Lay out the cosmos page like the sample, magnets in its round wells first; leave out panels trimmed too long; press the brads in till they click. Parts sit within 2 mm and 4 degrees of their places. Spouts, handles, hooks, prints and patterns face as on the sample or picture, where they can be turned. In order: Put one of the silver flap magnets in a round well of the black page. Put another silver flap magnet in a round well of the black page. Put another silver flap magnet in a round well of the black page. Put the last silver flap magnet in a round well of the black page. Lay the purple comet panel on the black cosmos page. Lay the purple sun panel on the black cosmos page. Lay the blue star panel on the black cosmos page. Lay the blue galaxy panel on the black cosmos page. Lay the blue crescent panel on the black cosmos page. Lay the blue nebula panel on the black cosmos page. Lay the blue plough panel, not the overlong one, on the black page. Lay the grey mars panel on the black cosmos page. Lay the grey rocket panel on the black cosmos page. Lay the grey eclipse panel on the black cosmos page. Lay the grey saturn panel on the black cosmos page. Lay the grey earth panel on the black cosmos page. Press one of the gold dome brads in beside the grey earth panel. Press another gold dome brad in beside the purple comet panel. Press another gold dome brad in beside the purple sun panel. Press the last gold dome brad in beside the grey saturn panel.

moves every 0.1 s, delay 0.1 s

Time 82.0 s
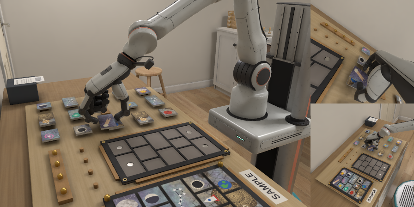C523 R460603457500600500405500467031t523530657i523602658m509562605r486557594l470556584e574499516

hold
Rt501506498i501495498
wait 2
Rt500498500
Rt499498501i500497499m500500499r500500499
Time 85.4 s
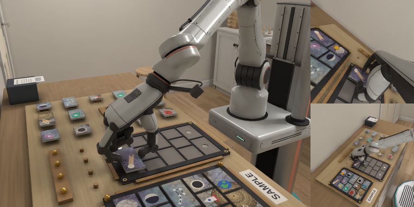C523 R483602402495600501409496458026t524533655i524596657m509563592r486559583l469558575e574505497

hold
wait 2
R500498502
hold
hold
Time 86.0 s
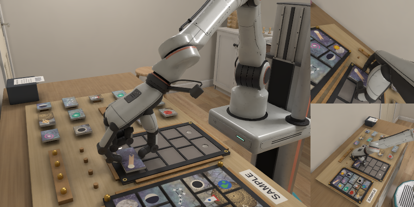C523 R483602402495600501409496458026t524533655i524596657m509563592r486559583l469558575e574505497

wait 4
R501502502499500501500
R501504502
R501503501499500501500
R501502501
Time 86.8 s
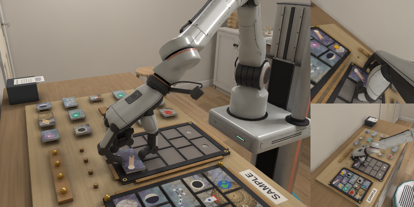C523 R483604402495600500409495458026t524533655i524596657m509563592r486559583l469558575e574504497

R502501501
R503500500t499503499i500496498
Rt500501500i500499500
Rt500499500i500501500
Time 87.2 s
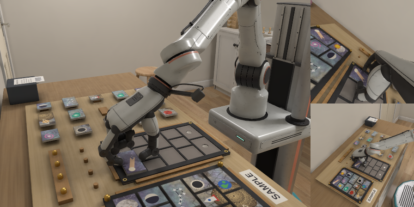C523 R483605402494600499409494458026t524533655i524596657m509563592r486559583l469558575e574505497

Rt500499500i500502500
Rt500498500i500503500
Rt500499500i500504500m500499505r500499503l500499502
Rm500499508r500500505
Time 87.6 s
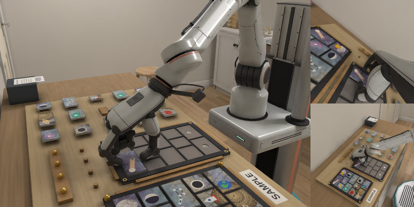C523 R484605402494600499409494458028t523532655i524598657m509563592r486559583l469558575e574505497

Rt500501500i499501500m500500509r500500505l501497505
Rm500500507r500501505l501498505
Rr500500503l501498504
Rm500500502r500500503l500500503
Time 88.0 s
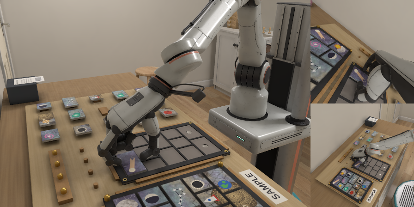C523 R483605402494600499409494458028t523532655i523601657m509562603r486559589l470556580e574505497

Rm500500501r500499502l500500503
Rm500500501r500499502
hold
R499499501r500499501
R498499501
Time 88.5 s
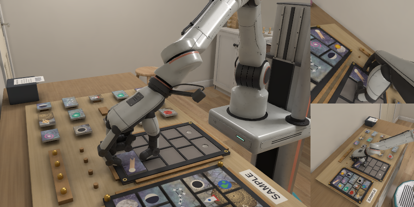C523 R483605402494600499409494458028t523532655i523601657m509562605r486558593l469555584e574505497

R498499500l501500500
R498499500
hold
Rt500501499
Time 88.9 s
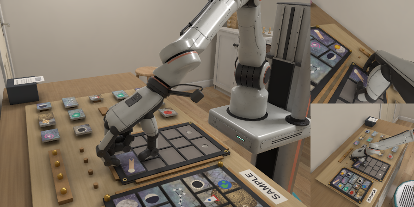C523 R483605402494600499409494458029t523531655i523601657m509562605r486557594l470555585e573505497

Rt500502499
hold
hold
R501498502
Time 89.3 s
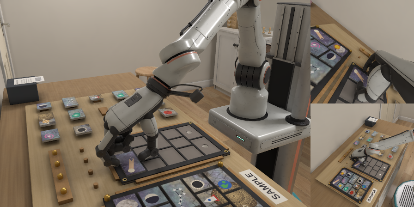C523 R482605402494600499409494458029t523531655i523601657m509562605r486557594l470555585e573505496

R502497502t500503499
R501493502
R499489502t500500501i500501501
R499481508
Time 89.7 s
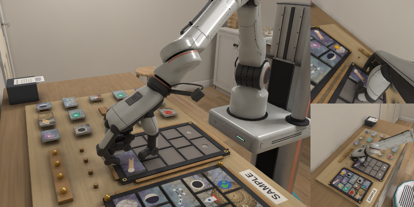C523 R483604402494600499409494458027t523533654i523601657m509562605r486557594l470555585e574505497

R500476518
R501477533t500499501
R502486544500501499500
R502492551
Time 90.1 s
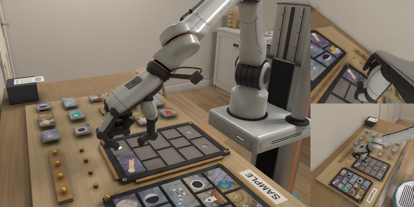C523 R483595409494600499409494458028t523532656i523602658m509562605r486557594l470555585e577501504

R502496550500500499500t500499500
R502499551
R501499552501500499500
R501499552
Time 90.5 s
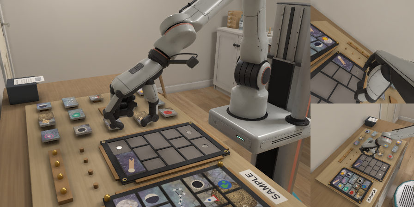C523 R483593431494600498409494459029t523531656i523602658m509562605r486557594l470555585e586497517

R501499550501501499500
R502500551
R502500551501501498500
R501499552
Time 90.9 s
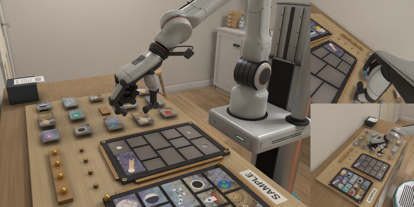C523 R484593453495600498409495459030t523531656i523602658m509562605r486557594l470555585e595495527

R501499552
R501499551
R501500551
R501500552502500499500
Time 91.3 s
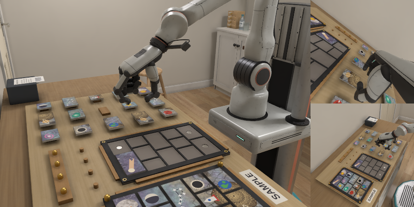C523 R485593475497600498409496460030t523531656i523602658m509562605r486557594l470555585e605495532

R501500551
R501500551501501498500
R501500552
R501500551
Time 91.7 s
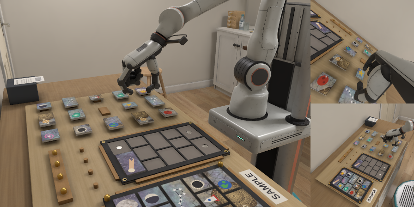C523 R486593497498600498408497460030t523531656i523602658m509562605r486557594l470555585e611496531

R501501551502500499500
R501501547
R501502542
R501504534502501498500
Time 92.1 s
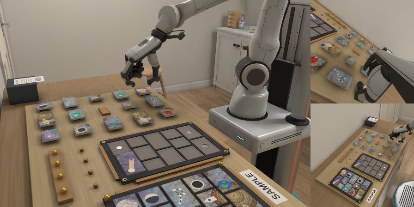C523 R486593518498600499408498460030t523531656i523602658m509562605r486557594l470555585e613496527

R500506527
R500508518
R500508510
R500506504
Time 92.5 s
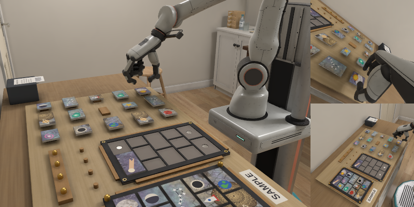C523 R487596530499600499408499461030t523531656i523602658m509562605r486557594l470555585e609496526

R500503501
hold
hold
hold
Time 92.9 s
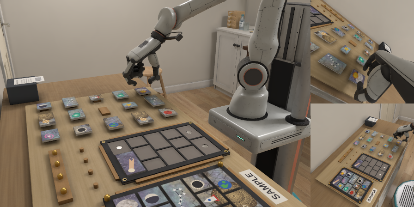C523 R487598531500600500408500461030t523531656i523602658m509562605r486557594l470555585e608496526

hold
hold
R500501498
hold
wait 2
